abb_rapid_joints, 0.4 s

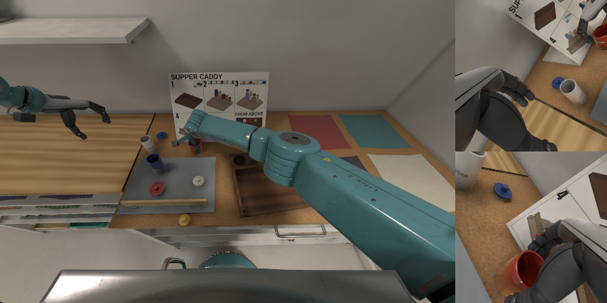R joints 75 -17 -87 39 45 -50 43, 582 149 850, 0 1 -100, 90 43 0, 72, tips 15 3 124, 21 90 125, 4 90 126. L joints 64 75 -51 88 93 -61 -18, 523 451 1002, 0 -1 -100, -91 42 0, 70, tips 15 -4 125, 21 -90 126, 4 -89 125. Torso joints 308. Base. Head 0 52. Camera 143 0 1356, 62 0 -79, 0 -100 0
T_ROB_R: MoveAbsJ [75.3,-16.8,-87.0,39.4,44.8,-49.8,43.4], vmax, fine, tool0;
T_ROB_R: g_MoveTo 72.2;
T_ROB_R: Set_thumb [15.0,2.9,124.2];
T_ROB_R: Set_index [21.1,90.3,125.3];
T_ROB_R: Set_middle [4.3,89.9,125.5];
T_ROB_L: MoveAbsJ [64.3,75.2,-50.9,87.9,92.6,-61.1,-17.6], vmax, fine, tool0;
T_ROB_L: g_MoveTo 70.1;
T_ROB_L: Set_thumb [14.9,-4.2,124.6];
T_ROB_L: Set_index [21.1,-89.6,125.8];
T_ROB_L: Set_middle [4.2,-89.1,125.3];
Set_torso [308.0];
Set_base [0.0,0.0,0.0];
Set_head [0.1,52.0];

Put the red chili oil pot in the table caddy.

T_ROB_R: MoveAbsJ [75.3,-16.8,-87.0,39.5,44.7,-49.8,43.5], vmax, fine, tool0;
T_ROB_R: g_MoveTo 60.4;
T_ROB_R: Set_thumb [15.0,8.9,124.2];
T_ROB_R: Set_index [21.1,83.8,125.2];
T_ROB_R: Set_middle [4.3,85.0,125.5];
T_ROB_L: g_MoveTo 70.6;
T_ROB_L: Set_thumb [14.7,-3.9,124.8];
T_ROB_L: Set_index [21.1,-89.8,125.8];
Set_base [-0.2,0.0,0.0];
Set_head [0.0,52.0];
